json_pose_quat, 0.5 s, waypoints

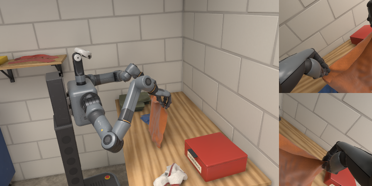R 470 -376 288, 14 11 -98, 99 -10 13, 0, tips 13 42 123, 24 49 124, 6 52 126, -13 47 121. L 507 -137 273, 10 -15 -98, -96 25 -14, 0, tips 12 -43 123, 23 -44 123, 6 -55 127, -13 -48 121. Base. Camera -80 -1425 844, 33 87 -37, 92 -38 -6
{"right": {"position": [0.470, -0.376, 0.288], "rotation": [0.010, 0.736, 0.671, 0.089], "gripper": 0.000, "thumb": [0.013, 0.042, 0.123], "index": [0.024, 0.049, 0.124], "middle": [0.006, 0.052, 0.126], "ring": [-0.013, 0.047, 0.121]}, "left": {"position": [0.507, -0.137, 0.273], "rotation": [0.006, 0.606, -0.790, 0.090], "gripper": 0.000, "thumb": [0.012, -0.043, 0.123], "index": [0.023, -0.044, 0.123], "middle": [0.006, -0.055, 0.127], "ring": [-0.013, -0.048, 0.121]}, "base": [0.000, 0.000, 0.000]}

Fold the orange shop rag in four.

{"right": {"position": [0.537, -0.394, 0.227], "rotation": [0.030, 0.734, 0.671, 0.106], "thumb": [0.023, 0.079, 0.101], "index": [0.022, 0.025, 0.112], "middle": [0.006, 0.036, 0.117], "ring": [-0.013, 0.048, 0.121]}, "left": {"position": [0.574, -0.156, 0.212], "rotation": [-0.006, 0.604, -0.789, 0.109], "thumb": [0.023, -0.083, 0.100], "index": [0.022, -0.025, 0.112], "middle": [0.006, -0.038, 0.118], "ring": [-0.013, -0.047, 0.121]}}
